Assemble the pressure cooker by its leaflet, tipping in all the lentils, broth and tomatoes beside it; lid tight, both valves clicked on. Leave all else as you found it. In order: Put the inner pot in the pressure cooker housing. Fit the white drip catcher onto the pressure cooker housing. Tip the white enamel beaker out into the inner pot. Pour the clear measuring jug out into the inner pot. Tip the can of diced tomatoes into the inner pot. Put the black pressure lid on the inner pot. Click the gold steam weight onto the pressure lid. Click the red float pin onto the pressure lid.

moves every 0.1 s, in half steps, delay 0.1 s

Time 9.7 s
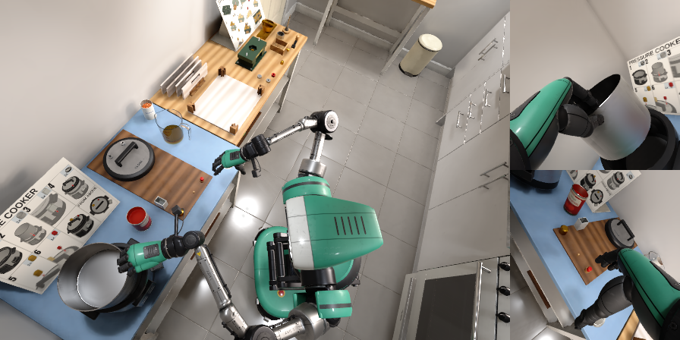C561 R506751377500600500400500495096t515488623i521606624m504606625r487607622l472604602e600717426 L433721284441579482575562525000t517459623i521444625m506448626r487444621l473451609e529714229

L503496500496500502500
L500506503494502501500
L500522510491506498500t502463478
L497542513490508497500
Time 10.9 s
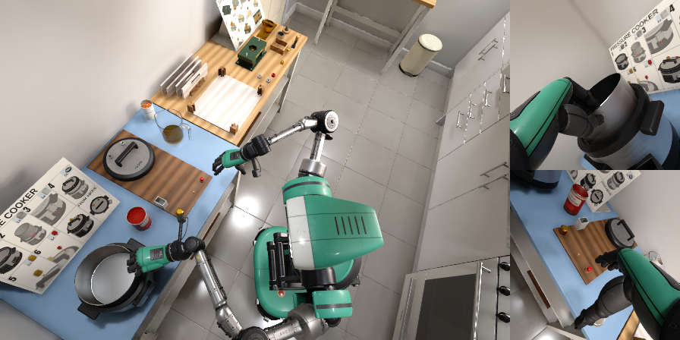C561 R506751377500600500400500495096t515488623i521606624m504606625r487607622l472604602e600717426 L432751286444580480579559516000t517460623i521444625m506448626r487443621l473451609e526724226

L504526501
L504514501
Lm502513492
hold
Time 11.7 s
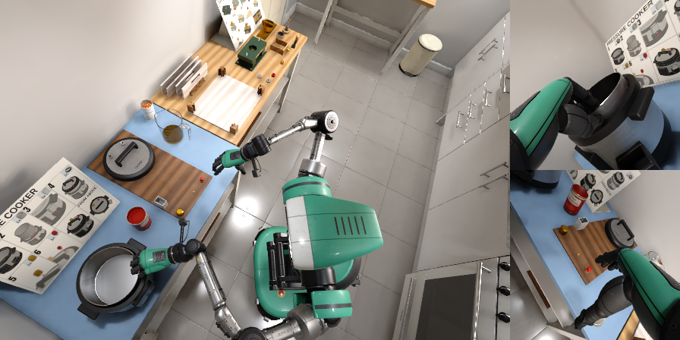C561 R506751378500600500400500495096t515488623i521606624m504606625r487607622l472604602e600717426 L433757286444580480579559516000t517459623i521444625m505448626r488443621l473451609e525725226

Li498527486m502514492
hold
hold
Lt500464480m504512493r501505498
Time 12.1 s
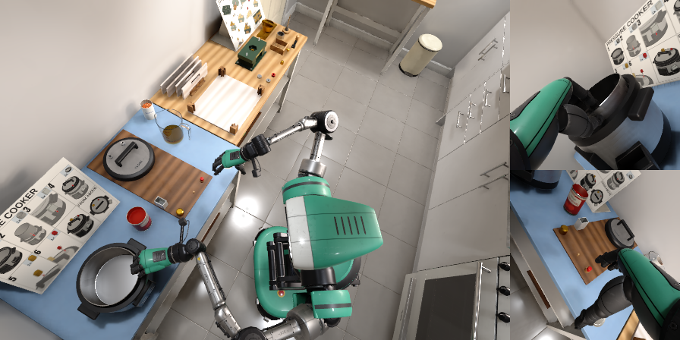C561 R506751378500600500400500495096t515488623i521606624m504606625r487607622l472604602e600717426 L433757286444580480579559516000t516459623i521444625m501448626r487444621l473451609e525725226

hold
hold
L502498501500500500500t499474488i499520491m500510495r501504499
Lt499492497i500506498m499504498r500501500
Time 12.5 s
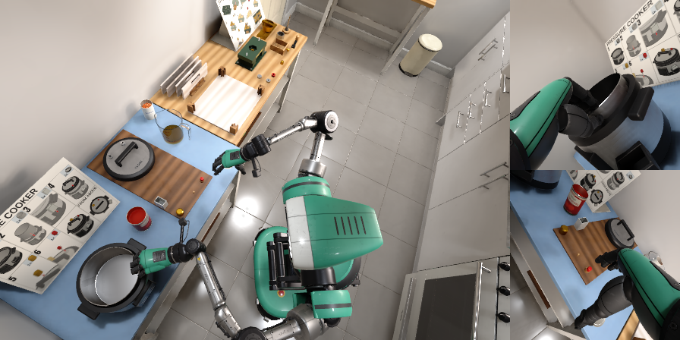C561 R506751377500600500400500495096t515488623i521606624m504606625r487607622l472604602e600717426 L433757286444581481579559517000t516459623i521444625m505448626r488443621l473451609e525725226

Lt500501500i500499500m499500500r500499500l500499500
Lt500501500m500499500l500498500
L503500500t500502500i500500499m500499499r500499499l500497500
Lt500503500i500500499m500498499r500498499l500497500
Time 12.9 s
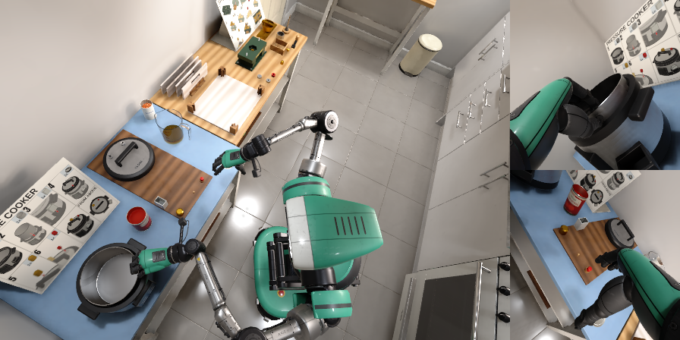C561 R506751377500600500400500495096t515488623i521606624m504606625r487607622l472604602e600717426 L433756286444581481579559517002t517460623i521440626m503445627r488441622l473449609e525725226

Lt499508500i500496499m500493498r500494499l500494500
Lt498516501i500489499m500489497r500490500l499484500
Lt498521501i500487499m501486499r500488500l500485500
Lt498522502i500494500m501491500r500493501
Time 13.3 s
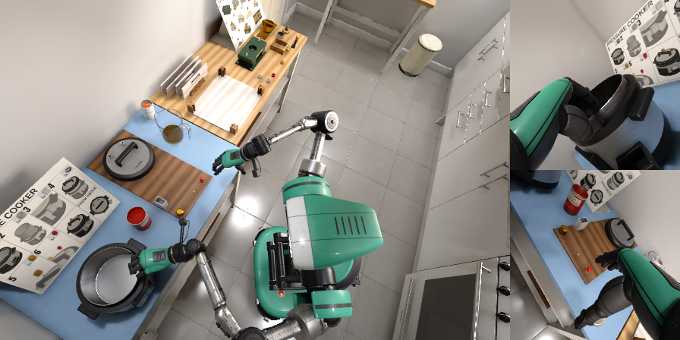C561 R506751378500600500400500495096t515488623i521606624m504606625r487607622l472604602e600717426 L433756286443580480579560517018t516465622i521431625m503434624r488431621l472435609e525725226

Lt498522502i500500501r500499500l501493500
Lt498522503m500500501r500502500l500496500
L500504500t498522503
L500488500t498522503
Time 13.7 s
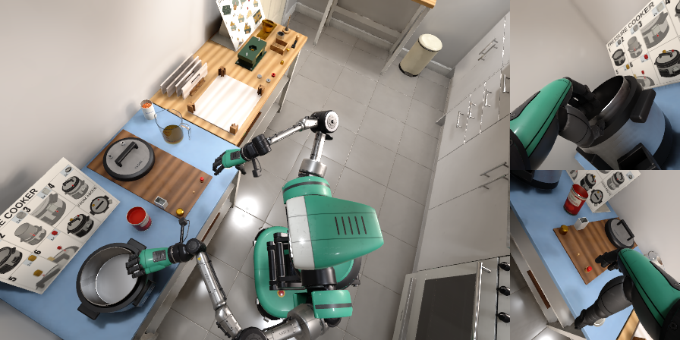C561 R506751378500600500400500495096t515488623i521606624m504606625r487607622l472604602e600717426 L433755286443580480578560517027t515472622i521431626m504430625r488430621l472429609e525725226

L500468500t499522503
L500436500
L500404500t501495501e514460508
L503382500t501485500e517450514
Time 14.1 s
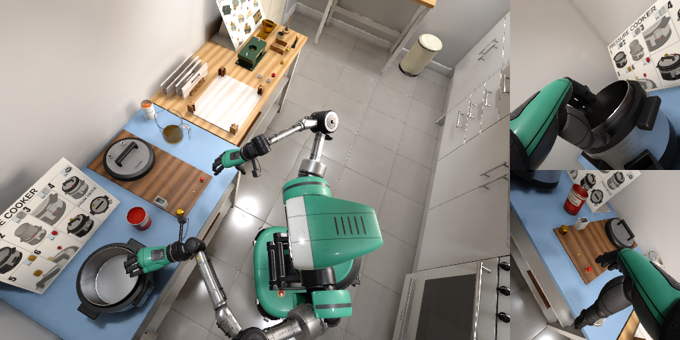C561 R506751377500600500400500495096t515488623i521606624m504606625r487607622l472604602e600717426 L433745286444580480579559516047t514493625i521431626m504431626r488430621l472428609e527720227

L503370500t501485499e515454520
L500366500t500491499e514456527
L500370500e514458534
L502380501e514462537
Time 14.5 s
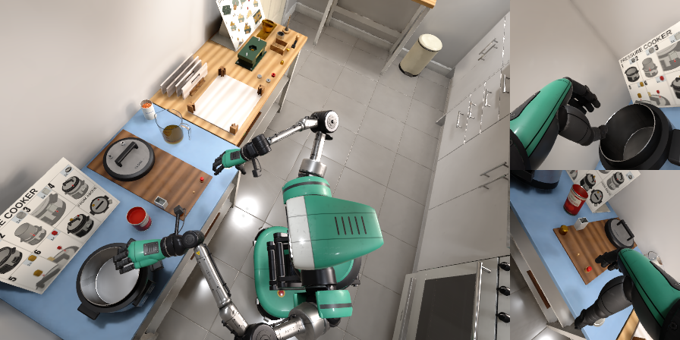C561 R506751377500600500400500495096t515488623i521606624m504606625r487607622l472604602e600717426 L433714286444580480579559516031t515477625i521431626m504431626r488430621l472428609e530710233

L503396500e513468536
L503420500e509476530
L501446498e505486522
L500476500e504492511
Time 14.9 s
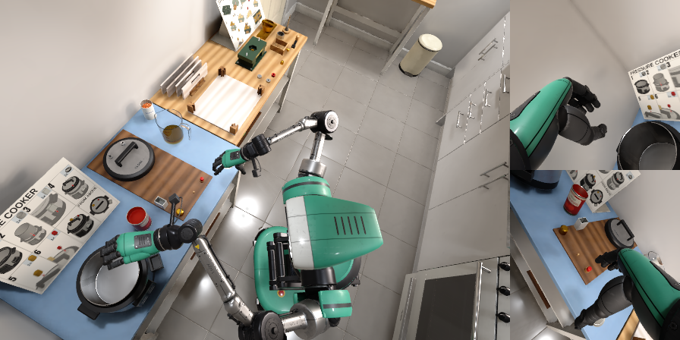C561 R506750378500600500400500495096t515488623i521606624m504606625r487607622l472604602e600717426 L433696286444580480579559516030t515476625i521431626m504431626r488430621l472428609e532705240

hold
L500498500
hold
hold
R498498503499502502500
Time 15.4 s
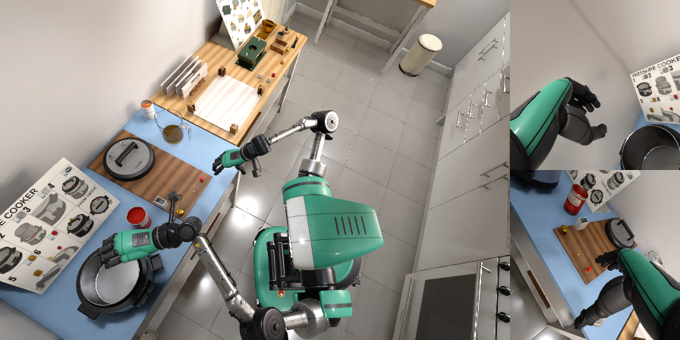C561 R506751378500600500400500495096t515488623i521606624m504606625r487607622l472604602e600717426 L433696286444580480579559516030t515476625i521431626m504431626r488430621l472428609e533704240

R489496507496504502500e492514507
R479494514490506503500e483526515
R468494521485510506500e477538520
R459494526482514506500e471546523
